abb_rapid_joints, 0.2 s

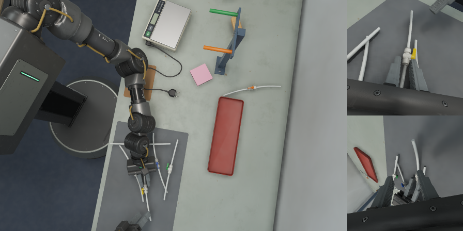R joints 55 41 -58 80 -60 4 -25, 602 -206 86, 21 66 -72, -55 -53 -65, 45. L joints 34 9 -60 84 -24 -33 -137, 552 -105 17, 46 -67 -58, -82 -58 2, 17. Torso joints 797. Base. Camera 576 93 1175, -4 10 -99, 89 46 1
T_ROB_R: MoveAbsJ [55.0,41.0,-58.2,80.5,-60.2,4.3,-25.1], vmax, fine, tool0;
T_ROB_R: g_MoveTo 45.2;
T_ROB_L: MoveAbsJ [34.4,9.4,-60.0,84.1,-24.3,-33.1,-136.9], vmax, fine, tool0;
T_ROB_L: g_MoveTo 17.5;
Set_torso [797.0];
Set_base [0.0,0.0,0.0];

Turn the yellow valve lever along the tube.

T_ROB_L: g_MoveTo 27.4;
Set_base [0.3,0.0,0.0];
